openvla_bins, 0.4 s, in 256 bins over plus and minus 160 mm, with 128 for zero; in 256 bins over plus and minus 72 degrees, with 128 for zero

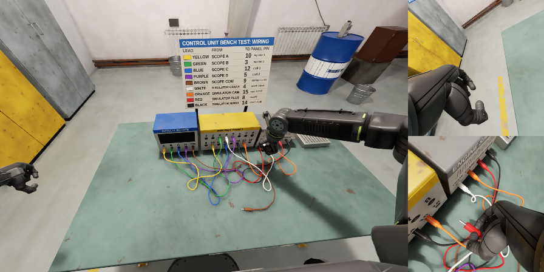R 249 65 658, -58 55 61, 81 35 47, 0, tips 15 29 90, 16 47 92, 6 37 53, -8 36 47, -18 35 43. L -516 144 442, 4 67 74, 57 59 -56, 14, tips 14 -21 91, 14 -58 91, 5 -36 62, -9 -34 56, -18 -33 50. Base. Head -5 46. Camera 606, 0 -69 -72

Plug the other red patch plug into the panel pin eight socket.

124 109 148 131 129 129 0 128 128 128 128 128 127 128 128 128 128 129 128 128 128 128 128 128 128 128 128 128 43 128 128 128 128 128 128 128 128 128 128 128 128 128 128 128 128 128 128 128 128
